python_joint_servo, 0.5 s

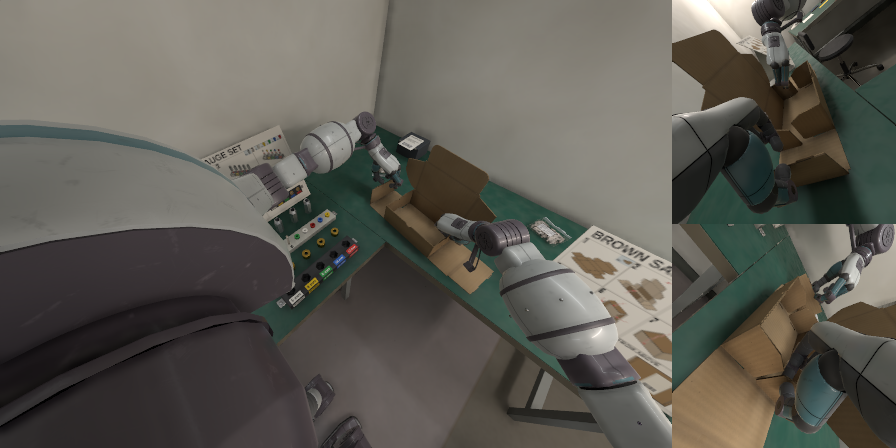R joints 60 21 -68 89 44 -47 -33, 715 127 850, 48 -3 -88, 8 100 0, 0, tips 24 47 133, 28 65 135, 9 56 79. L joints 47 43 -20 66 92 -82 -88, 719 433 878, 14 -14 -98, -16 97 -16, 12, tips 25 -36 130, 26 -82 134, 9 -54 84. Torso joints 543. Base. Camera 107 55 1514, 40 46 -79, 75 -66 0
right.servo_j([1.054, 0.361, -1.193, 1.552, 0.776, -0.822, -0.575])
right.gripper.move(0.000)
right.move_thumb(0.024, 0.047, 0.133)
right.move_index(0.028, 0.065, 0.135)
right.move_middle(0.009, 0.056, 0.079)
left.servo_j([0.814, 0.754, -0.350, 1.146, 1.606, -1.439, -1.528])
left.gripper.move(0.012)
left.move_thumb(0.025, -0.036, 0.130)
left.move_index(0.026, -0.082, 0.134)
left.move_middle(0.009, -0.054, 0.084)
torso.move(0.543)
base.move(0.000, 0.000, 0.000)

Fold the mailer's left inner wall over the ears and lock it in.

right.servo_j([1.054, 0.358, -1.198, 1.540, 0.780, -0.817, -0.585])
right.move_thumb(0.027, 0.067, 0.122)
right.move_index(0.032, 0.046, 0.121)
right.move_middle(0.009, 0.055, 0.079)
left.servo_j([0.784, 0.762, -0.409, 1.262, 1.494, -1.396, -1.656])
left.gripper.move(0.000)
left.move_thumb(0.025, -0.045, 0.130)
left.move_index(0.027, -0.072, 0.131)
torso.move(0.542)
